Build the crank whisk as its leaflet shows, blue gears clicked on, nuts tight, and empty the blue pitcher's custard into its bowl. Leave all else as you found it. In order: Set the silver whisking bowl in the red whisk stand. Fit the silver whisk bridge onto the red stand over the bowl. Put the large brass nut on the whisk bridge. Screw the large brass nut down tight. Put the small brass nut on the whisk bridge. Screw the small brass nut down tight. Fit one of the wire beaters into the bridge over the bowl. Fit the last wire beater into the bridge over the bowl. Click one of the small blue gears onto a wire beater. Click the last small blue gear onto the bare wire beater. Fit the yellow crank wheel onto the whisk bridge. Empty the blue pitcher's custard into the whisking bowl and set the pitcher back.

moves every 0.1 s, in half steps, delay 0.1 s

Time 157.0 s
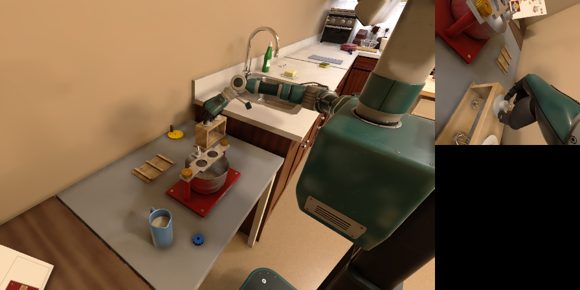C535 R504624470466589530432500426013t515527624i515565626m506543574r490541566l479539560e611577447

Rt500504500
Rt500505499i501491498m500500499l500500499
Rt501512496i503483495m500500497r500500498l500500498
Rt501518494i504477492r500500497l501500497
R502498499t502519494i504477492m500500497r500500497
R502480499t501519494m500500497r500500497l501501497
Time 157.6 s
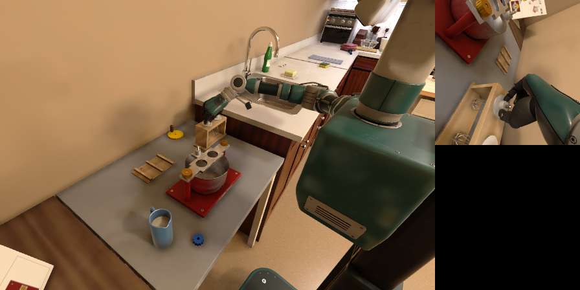C535 R504624470466589530432500426008t516530624i516562626m506544572r490541564l479539558e610577447

R502456499m500500497r500500497
R502430499m500500497r500500497l500500498
R502414496t503520494m500500497r500500497l500500498e498464507
R500408494e495462507
R500410494t504520493i501480492m500500497r500501497l500501498e494466505
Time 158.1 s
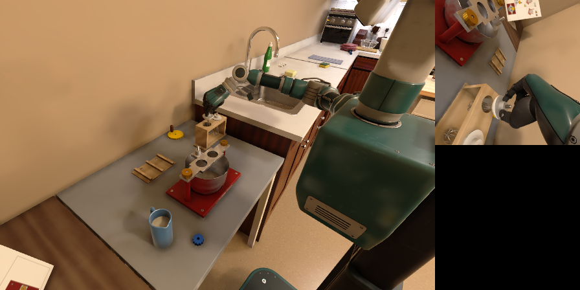C535 R505611470466589530432500426008t514529624i518561626m506544567r490540559l479540554e611572448

R498414486e491466505
R499418472
R498432443m500501498r499501499l500501499
R498450415
R497460399
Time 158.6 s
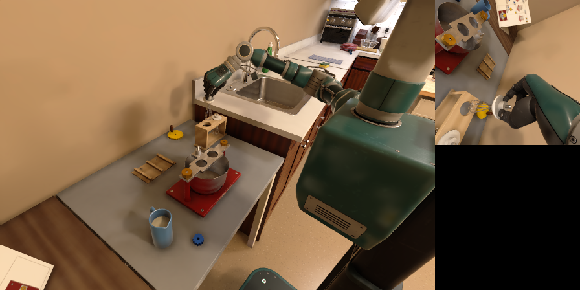C535 R504589464466589530432499426008t516529624i517561626m506544564r490542557l478541552e610563449

R496464395
R496466395
R496468395
R496466395t504520493r500501499e480476501
R498466393
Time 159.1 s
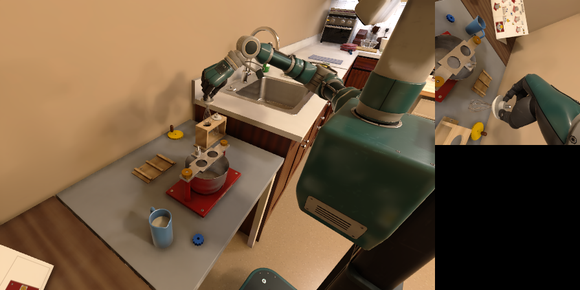C535 R503579437466589531432500427009t516529624i517561626m506545563r490542556l478541551e609559450

R498470393502498499500
R498480393
R496508400
R495540409
R497562420497500500500
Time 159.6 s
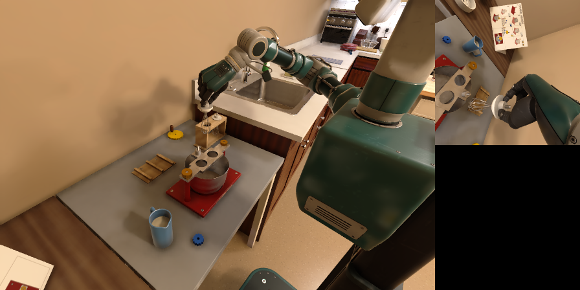C535 R501574409467589531433501426009t517529624i517561626m506545563r490543556l478542551e600554450

R498568430e475522498
R498556446
R500538463
R500520479
R501508492
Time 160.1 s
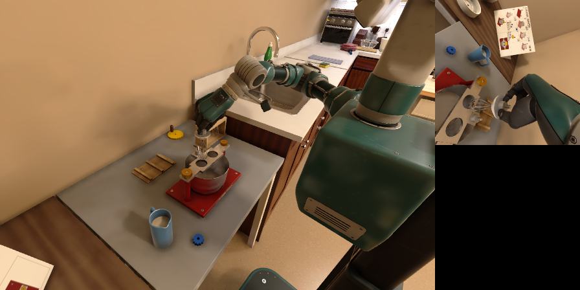C535 R500589393467589530433500426009t517529624i517561626m506545563r490543556l478542551e592559449

hold
hold
R502504496501500504500
R502510493502500509500
R502520493504500507500
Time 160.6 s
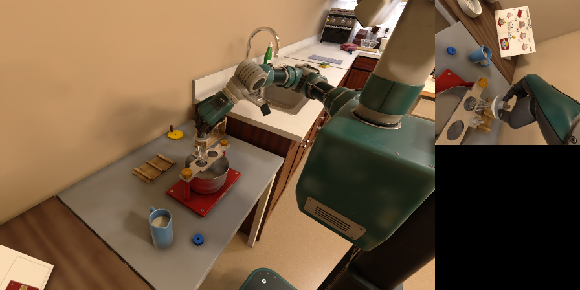C535 R501591392466589530433499426009t517529624i517561626m506545563r490543556l478542551e592560449

R502530496502500506500
R500546497501500504500
R500558497
R499564496
R500562497
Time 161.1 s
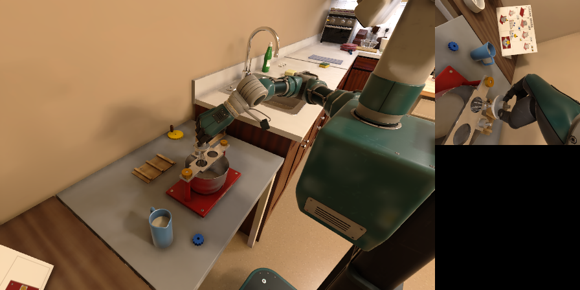C535 R501601391462587532433497426009t517529624i517561626m506545563r490543556l478542551e594567449

R500556497
R500548497
R500536497
R499524498
R499518498
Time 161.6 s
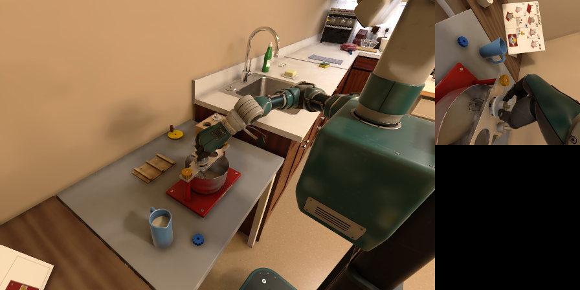C535 R501615391462587532433497426009t517529624i517561626m506545563r490543556l478542551e596576447

R500516497
R499514498
hold
hold
hold
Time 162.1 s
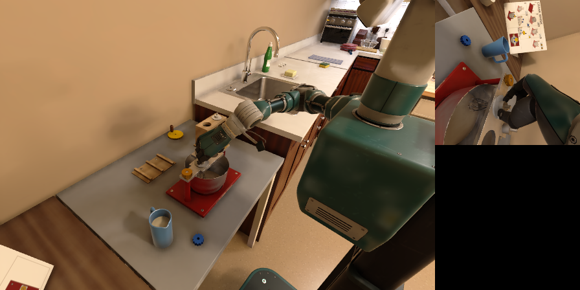C535 R501619391461587532433497426009t517529624i517560626m506545563r490543556l478542551e597578447

R500498497
hold
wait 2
R500500497t502518495i501483494
R500502497t501507498i500493498
R499502498t500499500i501500500
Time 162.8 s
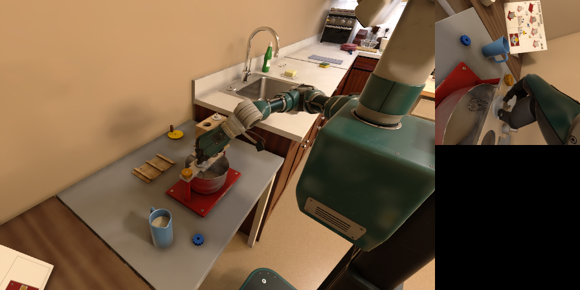C535 R501618391461587532433497426009t518529624i516561626m506545563r490543556l478542551e596578447

Rt500499500i501501500
R499502498t500498500i500501500
Rt500498500i500502500
Rt500495500i500505499m500500501r500500501
Rt499489500i499512499m500499505r500499502l500499504
Rt498487500m500500506r500498506l500499503
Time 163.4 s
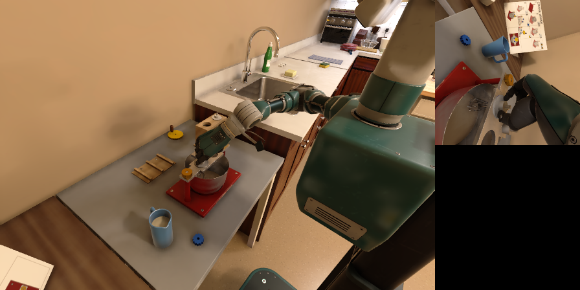C535 R501619391461587532433497426015t517525624i517566626m506545564r490543556l478541551e596578447

Rt498488500i498507500m500500506r500499504l501498506
R500500497t499498500i499502500m500500506l501499504
Rt500504500m500499505r500498503l500500503
R500498497r500498503l500500502
R500480497r500499503
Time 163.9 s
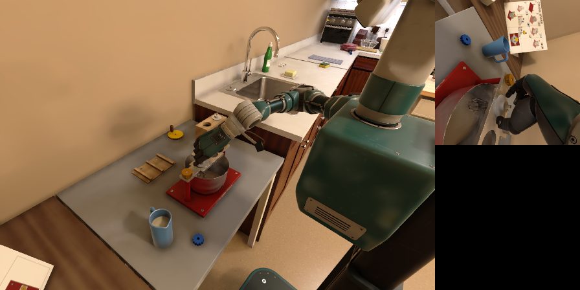C535 R501619391461587532433497426028t515516624i515575625m506543573r490540563l478540558e597578447

R501456502
R507444523r500501502l501500501
R512444553500500497500
R517464581
R520486596
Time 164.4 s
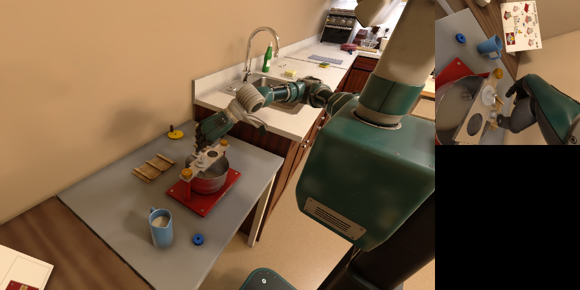C535 R502607400462587532433498426026t515518624i515575625m506543574r490540566l479539560e601570449

R521498604
R519500605500500497500
R520502602
R520502602
R521504604
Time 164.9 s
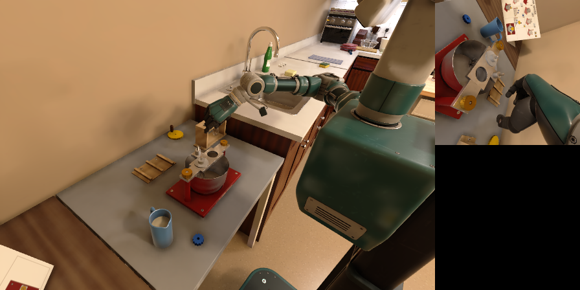C535 R509607428463588531433498426026t515518624i515575625m506543574r490540566l479539560e619566448

R521504604500500497500e523494496
R521502604e516496497
R520502602e509500498
R520504602500500497500
R520504602
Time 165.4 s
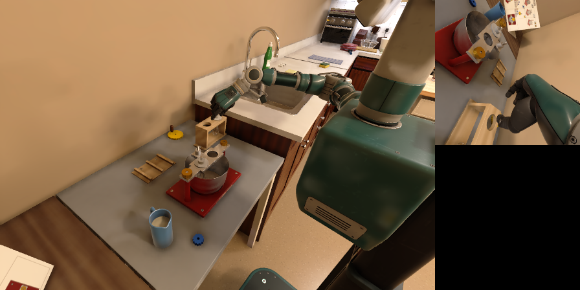C535 R515608458465588531433499426026t515518624i515575625m506543574r490540566l479539560e625566447

R520504599
R519504592
R512510566502502499500
R507520536
R503516513502500499500
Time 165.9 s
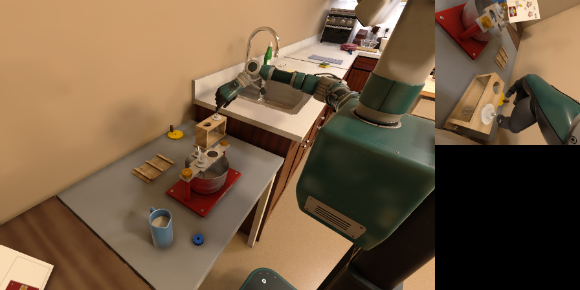C535 R519611481466589531433499426026t515518624i515575625m506543574r490540566l479539560e621568448

hold
hold
hold
hold
R497514505
R492530512
